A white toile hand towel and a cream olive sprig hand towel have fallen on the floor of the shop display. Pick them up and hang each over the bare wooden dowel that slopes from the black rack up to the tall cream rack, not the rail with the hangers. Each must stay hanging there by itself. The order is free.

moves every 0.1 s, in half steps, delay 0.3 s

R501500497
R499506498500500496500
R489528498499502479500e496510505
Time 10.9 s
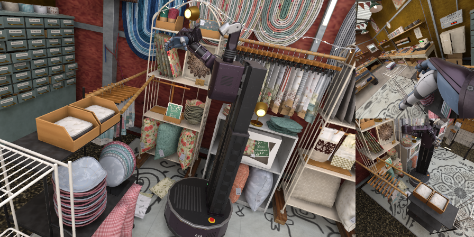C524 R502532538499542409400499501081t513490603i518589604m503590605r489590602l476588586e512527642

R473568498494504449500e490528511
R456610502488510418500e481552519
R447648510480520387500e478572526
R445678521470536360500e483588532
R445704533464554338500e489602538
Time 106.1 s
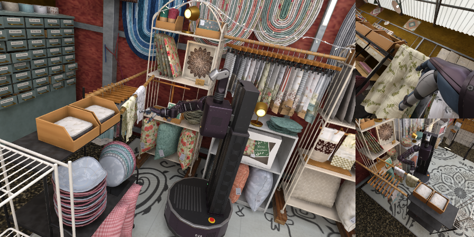C524 R467659594424561478440421491060t513489603i513586605m505537562r492533556l482533550e532663671

hold
R513510494
R527520487
R541532479501500502500e514526491
R552542474e521538484
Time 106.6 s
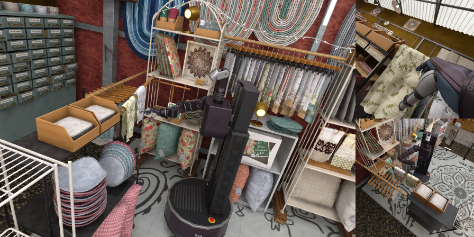C524 R467659594424561478440421491060t513489603i513586605m505537562r492533556l482533550e532663671

R556544472e534556479
R550542475e546566475
R538532481e544558477
R526520488499500503500
R515510493
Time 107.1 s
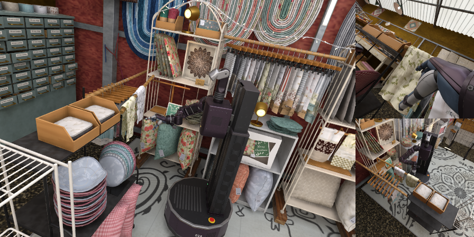C524 R480671587423560478440420491060t513489603i513586605m505537562r492533556l482533550e540676665

hold
hold
R499500498
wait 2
R499502498
hold
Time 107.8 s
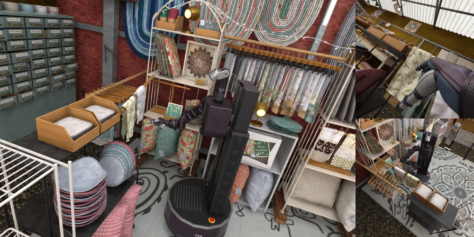C524 R484673586423559478441420491060t513489603i513586605m505537562r492533556l482533550e544681663

hold
hold
hold
hold
hold
hold
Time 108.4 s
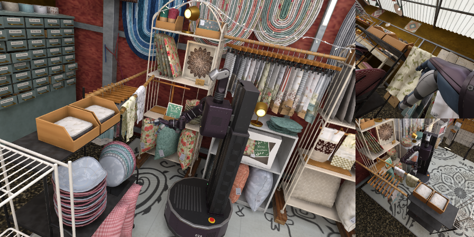C524 R484674586423559478441420491060t513489603i513586605m505537562r492533556l482533550e544681663

hold
hold
hold
hold
hold
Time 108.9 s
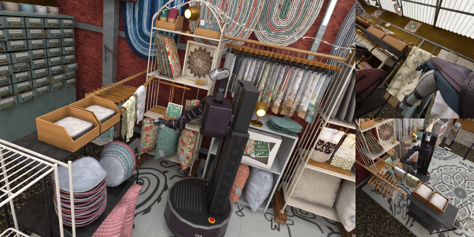C524 R484674586423559478441420491060t513489603i513586605m505537562r492533556l482533550e544681663

done
